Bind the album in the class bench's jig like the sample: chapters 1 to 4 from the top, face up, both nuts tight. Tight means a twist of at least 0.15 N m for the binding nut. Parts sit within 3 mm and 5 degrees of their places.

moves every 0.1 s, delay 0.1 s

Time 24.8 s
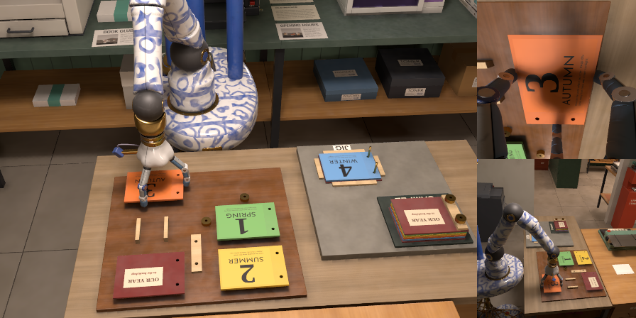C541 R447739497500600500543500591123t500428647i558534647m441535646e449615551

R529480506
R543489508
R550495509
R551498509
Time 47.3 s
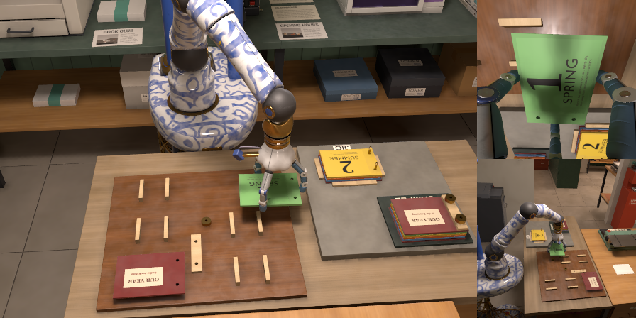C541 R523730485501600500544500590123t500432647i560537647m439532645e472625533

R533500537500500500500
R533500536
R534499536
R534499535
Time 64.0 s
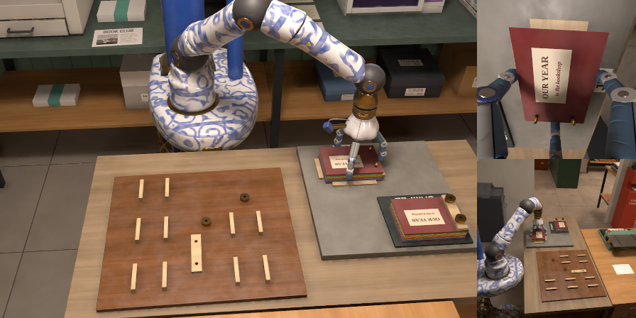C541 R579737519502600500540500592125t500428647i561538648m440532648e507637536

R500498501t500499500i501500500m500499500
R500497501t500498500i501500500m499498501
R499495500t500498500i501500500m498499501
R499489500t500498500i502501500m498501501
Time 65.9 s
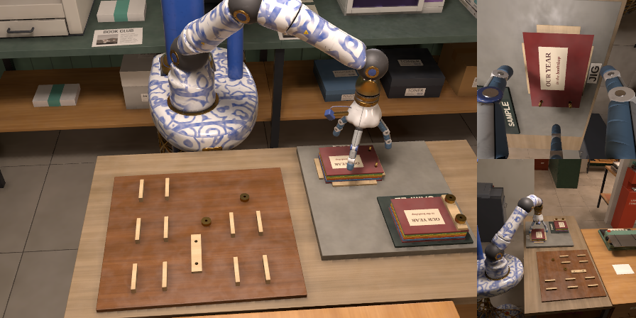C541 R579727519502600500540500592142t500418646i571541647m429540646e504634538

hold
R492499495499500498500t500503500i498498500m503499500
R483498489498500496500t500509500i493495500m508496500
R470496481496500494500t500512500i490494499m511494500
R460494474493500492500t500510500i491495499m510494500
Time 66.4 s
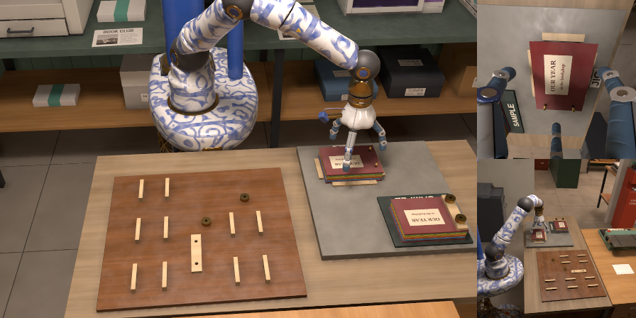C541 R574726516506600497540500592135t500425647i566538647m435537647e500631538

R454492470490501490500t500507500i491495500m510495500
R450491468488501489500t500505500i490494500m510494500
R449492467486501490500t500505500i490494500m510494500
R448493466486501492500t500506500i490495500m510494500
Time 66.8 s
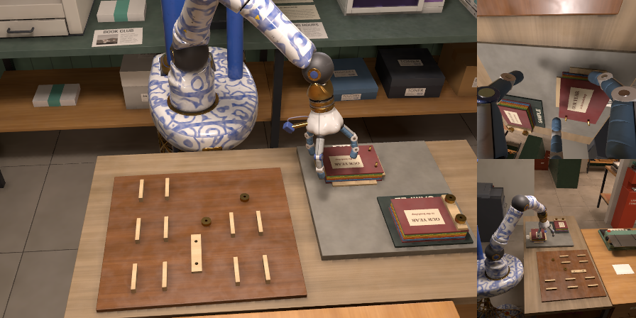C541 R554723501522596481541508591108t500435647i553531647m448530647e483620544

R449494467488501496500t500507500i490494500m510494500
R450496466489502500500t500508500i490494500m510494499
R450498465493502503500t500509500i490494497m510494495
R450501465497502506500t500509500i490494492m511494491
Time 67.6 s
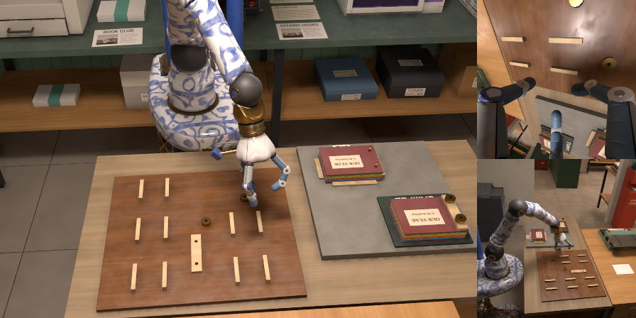C541 R510722469514594469543523587055t500456646i528516635m473515634e464616546

R451510463515501509500t500512489
R451510464516501507500t500510497i495497497m506497498
R454509466514501505500t500497502i500500499m501500500
R459507470511500503500t500498499m499501501
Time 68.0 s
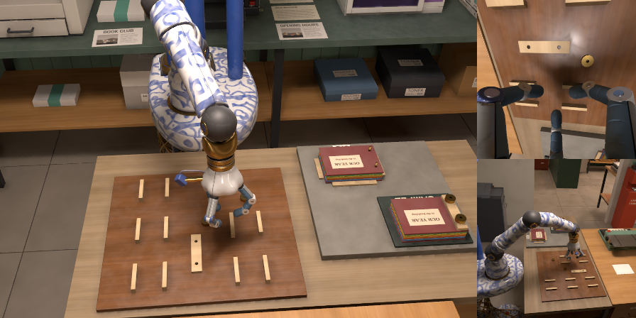C541 R489727454503600492542506590041t500471636i524514632m476514632e456629528

R469504478506500502500t500500496i502501501
R479502485502501501500t500505497i494496497m506496497
R490500493t500499500i500500501m499500500
Rt500501499i498499499m502499499
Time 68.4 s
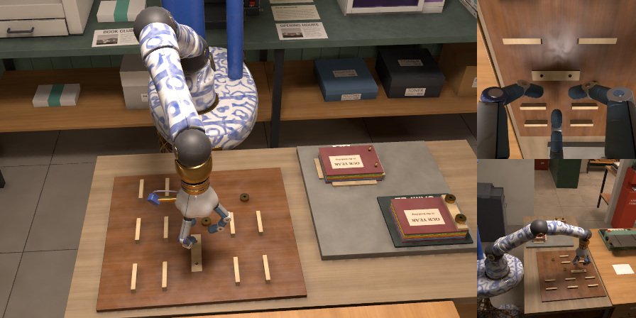C541 R476729445501600501543499590039t500470633i523513631m477513631e452640518

R500499500t500500499i503502501m496502501
hold
Ri502501501
hold
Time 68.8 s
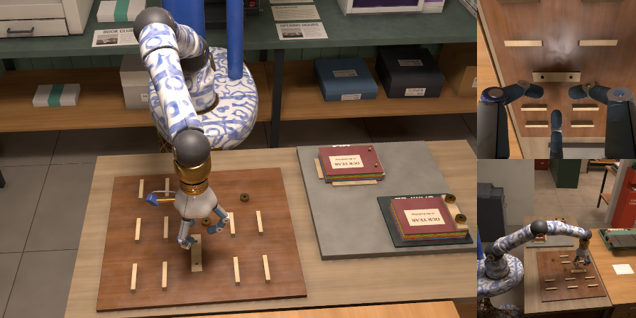C541 R476729445500600500543500590043t500470633i525515632m474515632e452640518

hold
R497508500
R493518499
R492526499500499500500
R493531500
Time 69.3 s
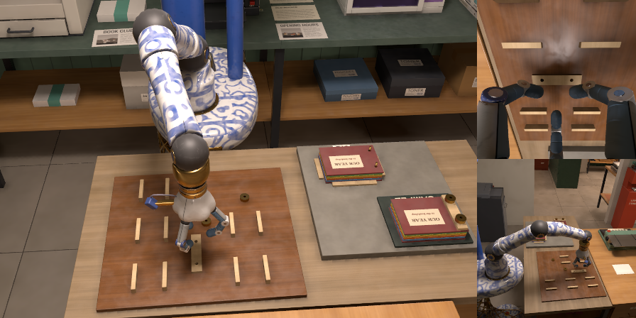C541 R475732444500600500543500590044t500470633i526515632m474515632e451641517

R496529500
R499524500
R500517500
R500512501
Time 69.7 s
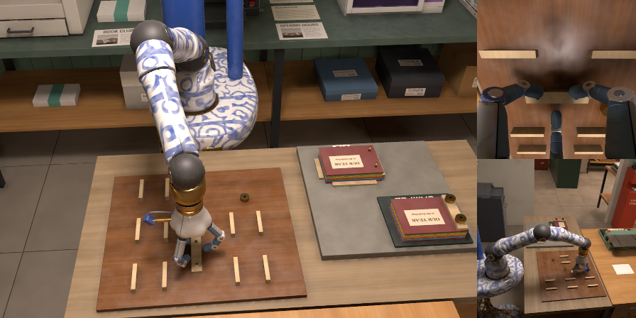C541 R473745444500600500542499591044t500470633i526515632m474515632e450646514

R500506500
hold
R500501500m500500501
hold
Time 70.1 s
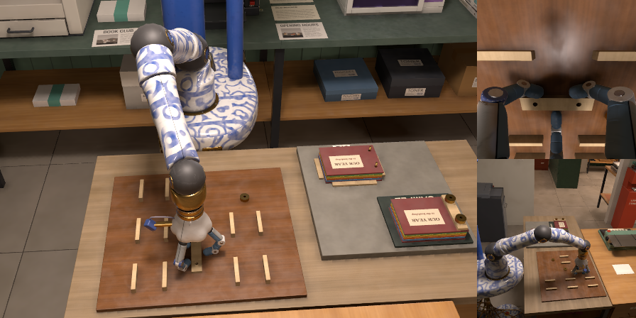C541 R473748444500600500542500591044t500470632i526515632m474515632e450647513

Rt500504500i498499501m502499501
Rt500506500i496498500m504498500
hold
Rt500504500i496498500m504498500
Rt500503500i496498500m504498500
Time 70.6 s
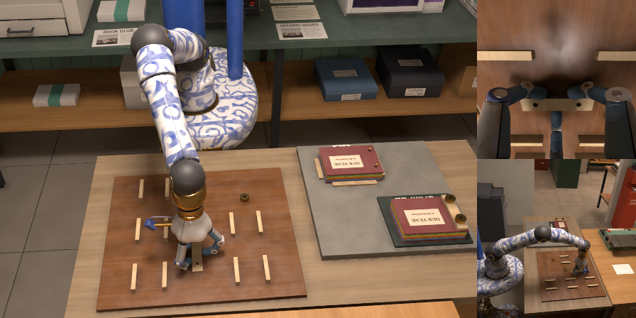C541 R473748444500600500542500591036t500475632i523513632m477513632e450647513

Ri496498500
Rt500498500i496498500m499500500
Rt500497500i496498500
Ri496498500
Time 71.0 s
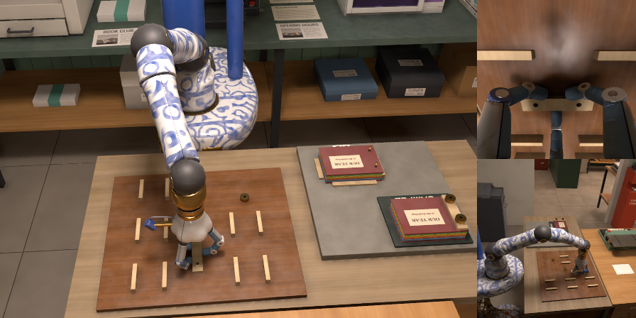C541 R473748444500600500542500591033t500476633i520511632m477513632e450647513

Rt500501500i499500500m501500500
Rt500503499i497498498m504498499
Rt500505498i495497497m506497498
hold
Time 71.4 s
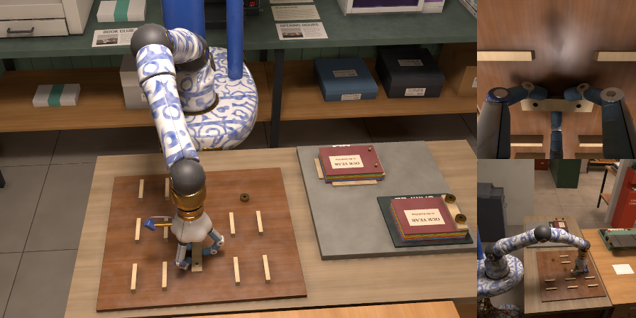C541 R473748444500600500542500591031t500476632i518510632m477513632e450647513

Rm506497498
hold
hold
R499496500
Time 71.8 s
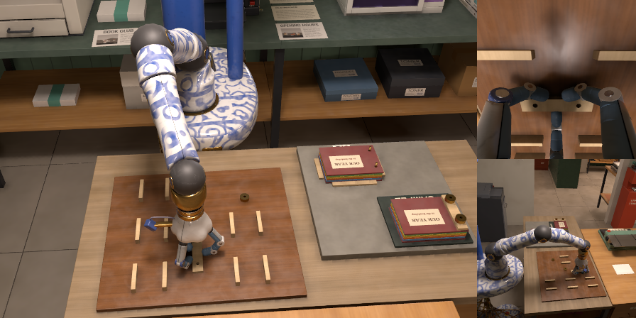C541 R473748444500600500542500591028t500479631i517508631m478513632e450647513

R500489500
R502478501
R505470504
R516471514
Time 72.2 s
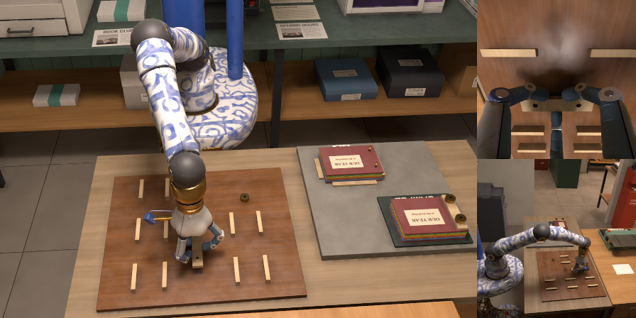C541 R474741445500600500542500591028t500478631i517508631m478513632e450645515

R529476523
R537486529
R540496531
R541500532
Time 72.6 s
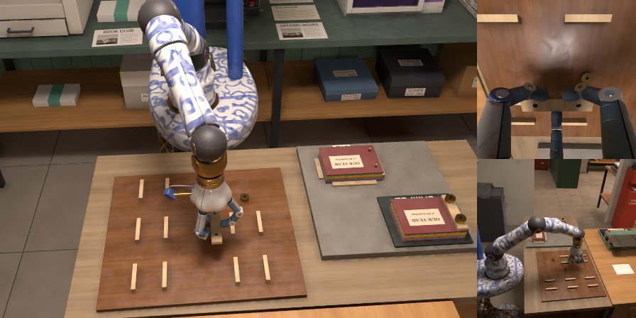C541 R486733455500600500542500591028t500478631i517508631m478513632e454635521

R541500532
R541499533
R541499533
R540500532m505496498
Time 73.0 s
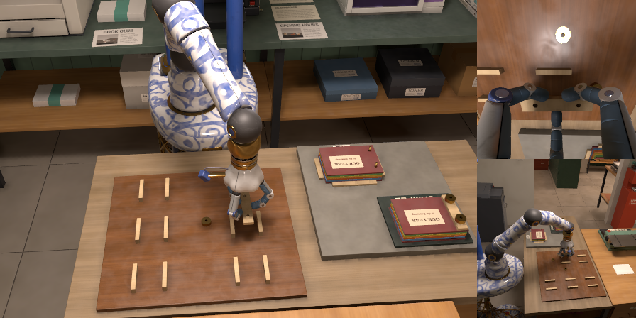C541 R502733468500600500542500591028t500478631i517508631m478513632e462629527

R540500532
R541500532
R541500532
R541499532m506497497
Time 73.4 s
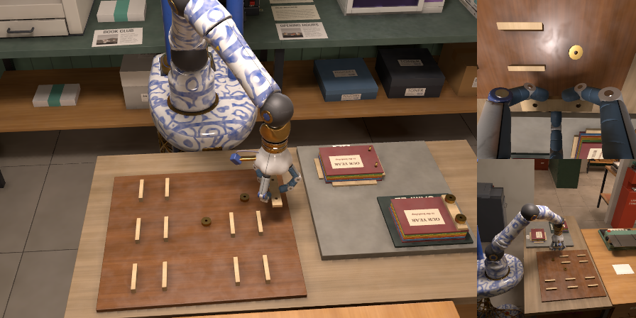C541 R522733485500600500542500591028t500478631i517508631m478512632e470626531

R540499533
R540500532500500499500
R541500532m505497498
R541500532
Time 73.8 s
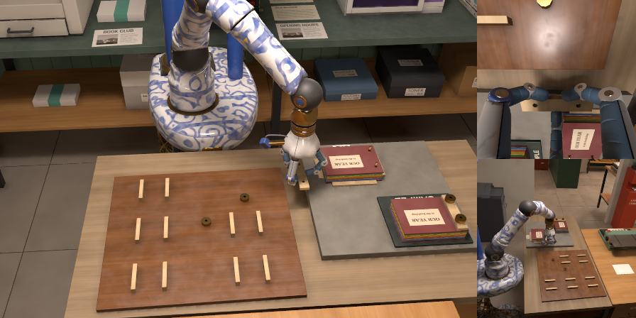C541 R540733499500600500542500591028t500478631i517508631m478513632e480625534

R542499532
R543500529
R544500525
R546500519
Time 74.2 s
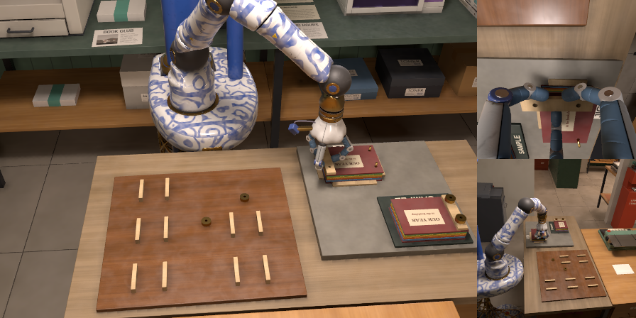C541 R558733513500600500542500591028t500478631i517508631m478513632e491627537

R545499514500500499500
R535500508
R524500503
R512499501
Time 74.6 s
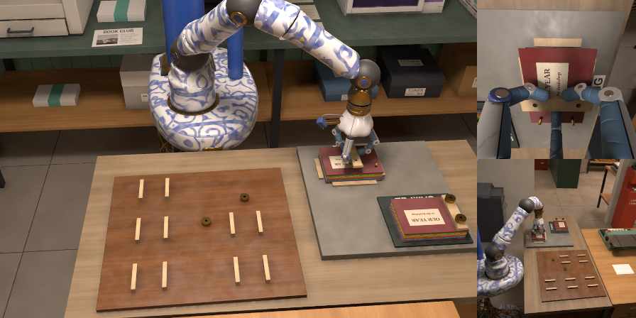C541 R575733518500600500542500591028t500478631i517508631m478513632e503634537

hold
hold
hold
hold
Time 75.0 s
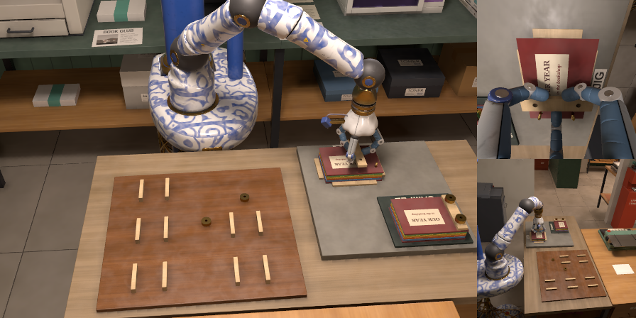C541 R577733519500600500542500591028t500478631i517508631m478513632e505636537

R505500500500501500500
R512500500500502500500
R519500501500502500500
R523501502499502501500
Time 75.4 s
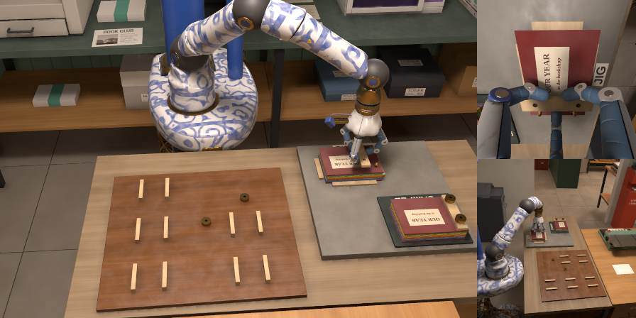C541 R581733519500600500544500590028t500478631i517508631m478513632e507637537

R521500501
R515501500
R507502500
R502503500
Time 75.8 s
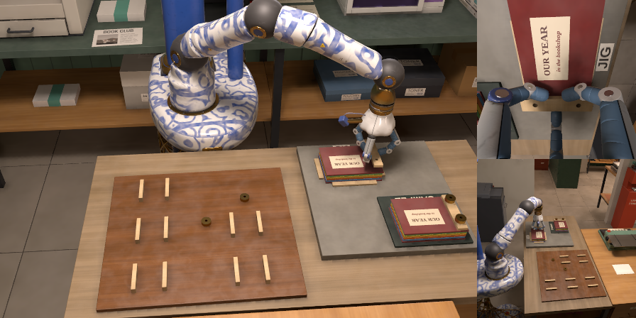C541 R588733519499600500545501589028t500478631i517508631m478513632e514643537

R500504500
R500504500
R500505500
R499504500
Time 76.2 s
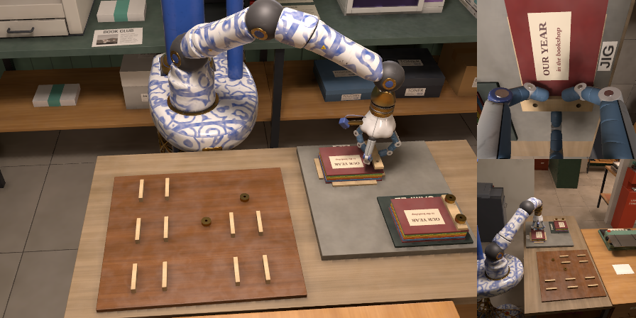C541 R589735519499600499545501589028t500478631i517507631m478513632e514644537

R499502500
R500500500
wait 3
R500502500
R500505500
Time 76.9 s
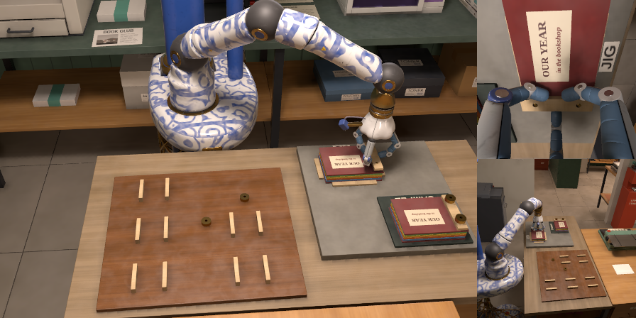C541 R589736519499600499545501589028t500478631i517507631m478513632e515644537

hold
hold
Rm505496498
hold
Ri497501499m504497498
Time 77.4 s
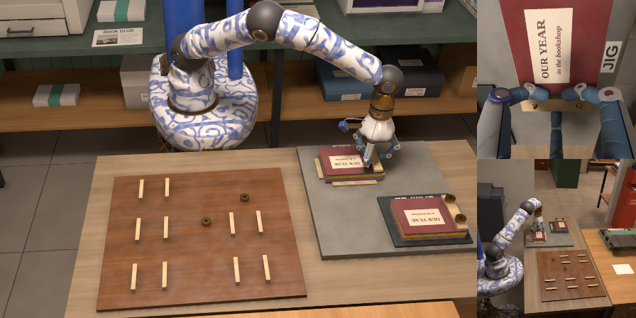C541 R589737519499600499545501589028t500478631i517507631m478513632e515645537

Rt500501500i499500500m502499500
R500499500t500499500i501500500m500501500
R500498500t500498500i501501500m499501500
R499495500t500497500i502502500m498501499
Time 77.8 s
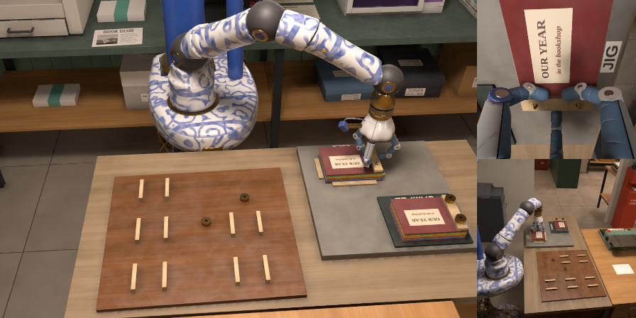C541 R589737519499600499545501589029t500478632i518507631m477513633e515644537

R498488500t500497500i502502500m498501499
R494482498500500499500t500497500i505503500m498501500
R479478493497498495500t500497501i505504501
R463476489493495490500i504504501m501500500
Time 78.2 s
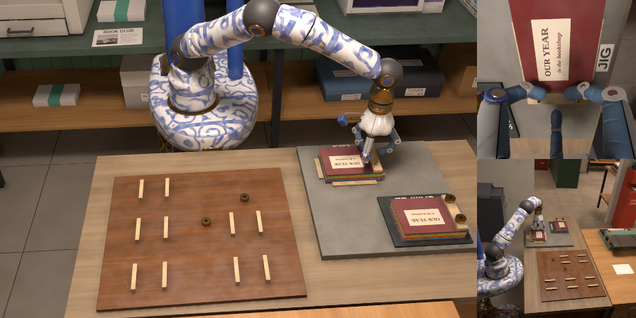C541 R587732519501600499545501589036t500474632i521510631m475514632e513642537

R451482486488492484500i502503501
R446491485483489482500
R443496484481487485500
R442497485481486490500
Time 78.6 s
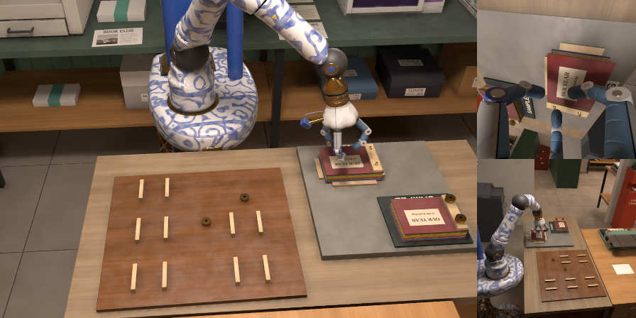C541 R566725511526594480534511594040t500472633i524513632m476514632e489621545

R442500484486486500500
R442504483493485511500
R443507480501485518500
R442507479507485521500
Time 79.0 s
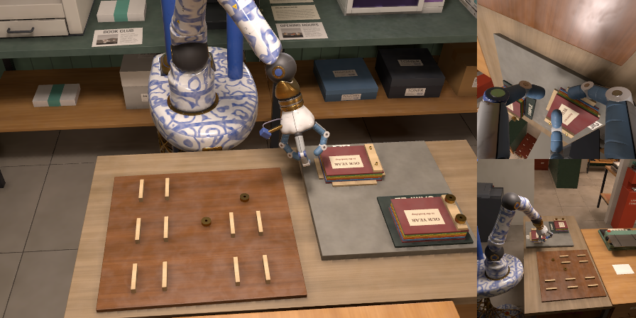C541 R541725503529591471511527596040t500472633i524514632m476514632e474613555

R443507479512486521500
R445508480515487518500
R448510481515489514500
R453512483512491509500
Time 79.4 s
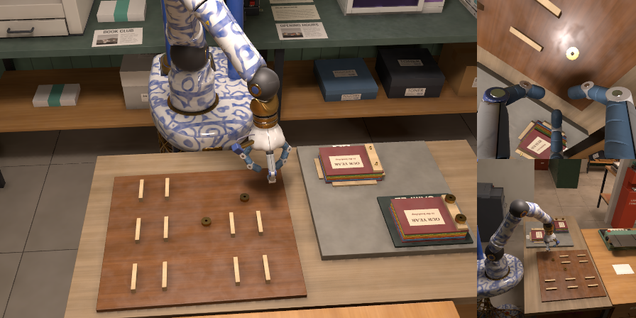C541 R515729494506599491485510598040t500472633i524514632m476514632e463617544

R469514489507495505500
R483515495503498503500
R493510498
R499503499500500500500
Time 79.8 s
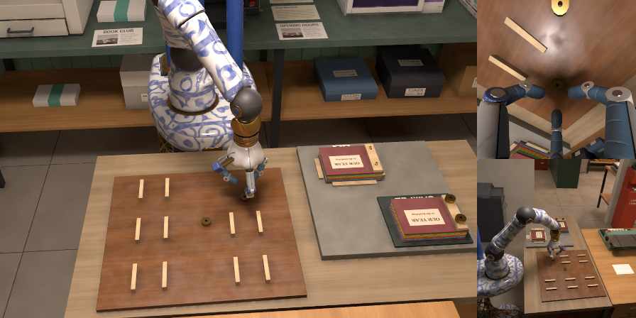C541 R503735490500600500477500597040t500472633i524514632m476514632e456623536

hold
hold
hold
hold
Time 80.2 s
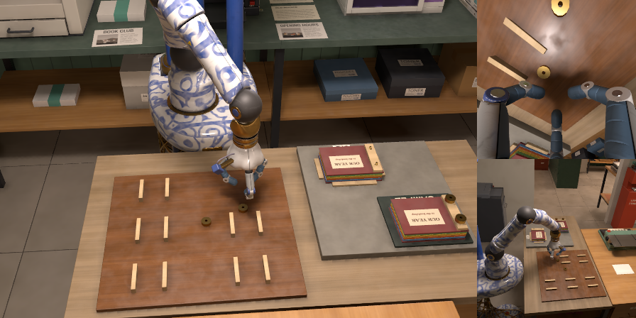C541 R503735489500600500477500597040t500472633i524514632m476514632e456623535

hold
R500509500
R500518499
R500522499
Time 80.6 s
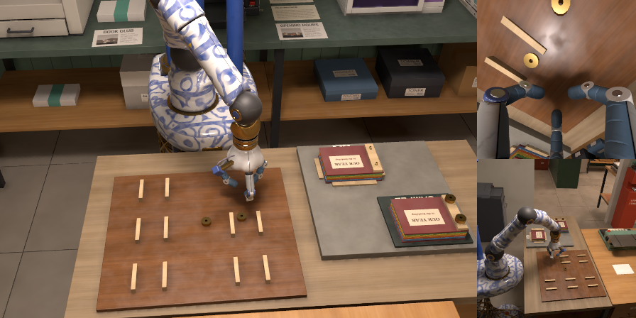C541 R503738489500600500477500597040t500472633i524514632m476514632e457624534

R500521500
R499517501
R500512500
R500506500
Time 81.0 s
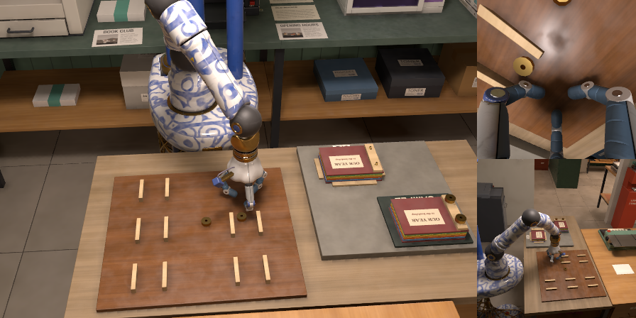C541 R503745489500600500477500597040t500472633i524514632m476514632e458628529

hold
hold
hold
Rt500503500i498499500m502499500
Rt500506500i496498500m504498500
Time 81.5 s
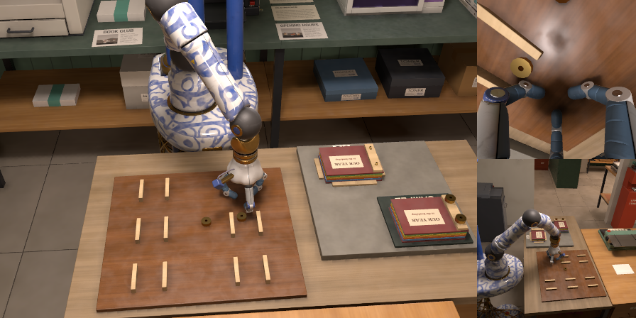C541 R503747489500600500477500597040t500472633i524514632m476514632e458628528

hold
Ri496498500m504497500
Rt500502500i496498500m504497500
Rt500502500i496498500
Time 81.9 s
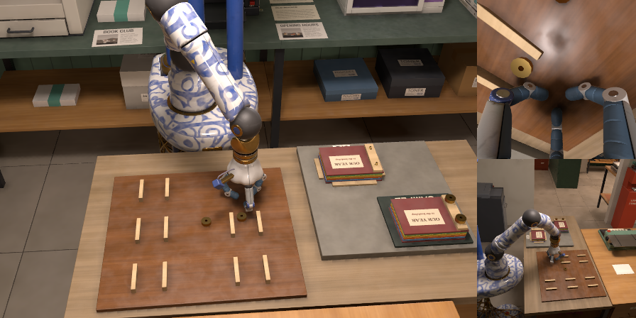C541 R503747489500600500477500597030t500478633i520512632m480512632e458628528

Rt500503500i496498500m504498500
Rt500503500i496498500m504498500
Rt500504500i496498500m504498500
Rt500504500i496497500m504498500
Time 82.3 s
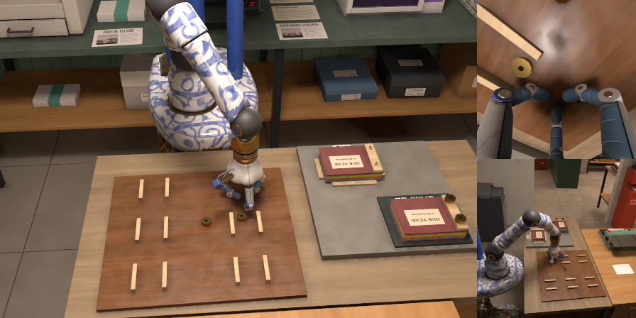C541 R503747489500600500477500597022t500481633i516509632m483510632e458628528

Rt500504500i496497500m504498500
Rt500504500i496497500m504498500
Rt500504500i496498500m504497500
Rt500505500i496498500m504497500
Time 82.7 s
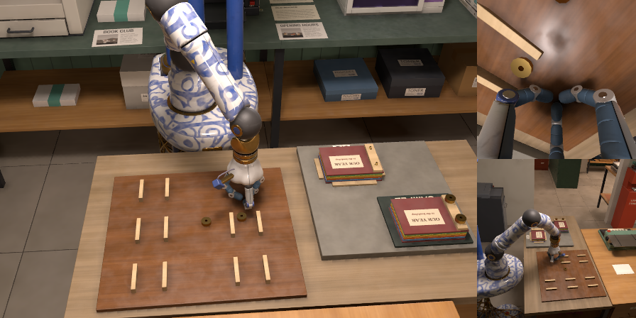C541 R503747489500600500477500597010t500486633i511506632m489507632e458628528

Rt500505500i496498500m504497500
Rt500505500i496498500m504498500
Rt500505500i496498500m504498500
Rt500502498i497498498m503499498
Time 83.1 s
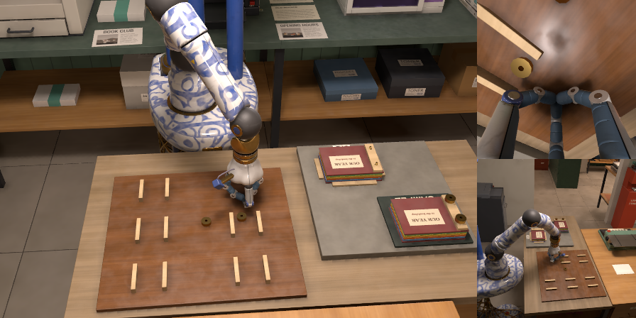C541 R503747489500600500477500597000t500492633i507504633m493504633e458628528

Rt500503498i496497497m504498497
Ri495497497m505497497
Rt500504498i495497497
R500499500m504498497
R500493499t500498499i501501498m499501498
R499486497t500488500i511506499m490506499
R498478491500502500500t500482500i517510499m484509499
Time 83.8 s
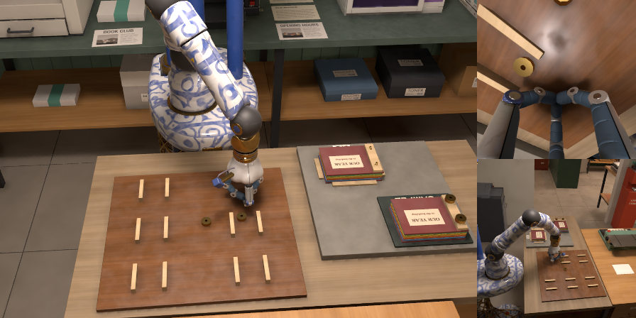C541 R503745489500600500477500597002t500491633i507504633m492504633e458628529

R497474483500503500500t500483501i515509500m485509500
R496479474500506500500
R495488469500508500500
R496495473501506500500t500499499i502501500
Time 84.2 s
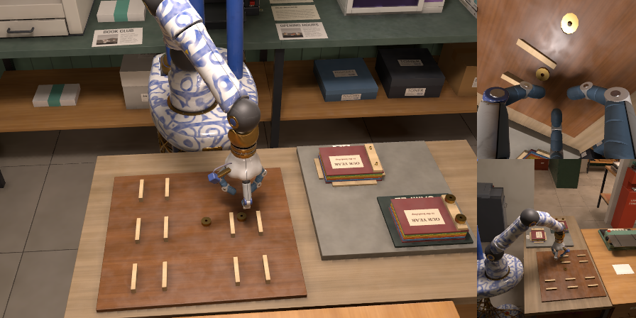C541 R502736480500600500484500599038t500472634i523514632m477514632e456626531

R497499481
R499500490
hold
hold
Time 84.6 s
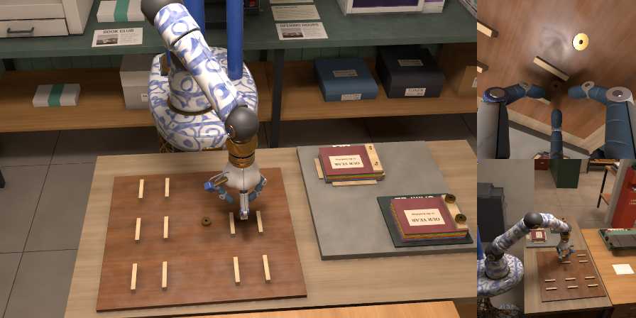C541 R501735473500600501488499599040t500472633i524514633m476514632e456630526

hold
hold
Rt500512503i500500504m506496503
Rt500510505i511506505
Rt500512503m506496502
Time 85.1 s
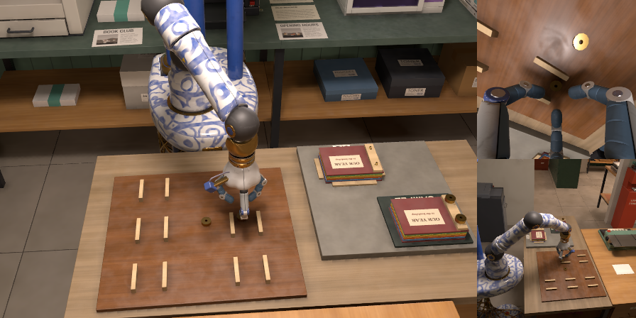C541 R501735473500600501487499599038t500474634i525514634m477514633e456630526

Rt500514499i515508503m507496502
Rt500513498i515508502m507496502
Ri515509501m507496502
Rt500503500i515509500m507496501
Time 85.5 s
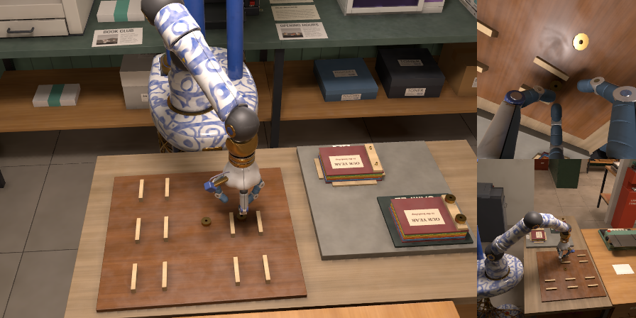C541 R501735473500600501487499599032t500492636i540523639m485509637e456630526

Rt500501501i515509499m507496501
Ri513507499m506496501
Ri510506499m504498502
Ri508505500m501500503
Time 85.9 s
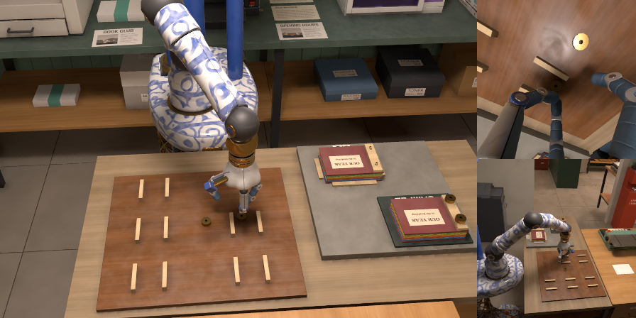C541 R501735473500600501487499599038t500495636i556532639m491505639e456630526

Ri506504500m499501503
R500500500499502500500i506503500m498501503
R502500495499511500500t500500501i506503500m497501504
R505500491500522500500t500499503i505503500
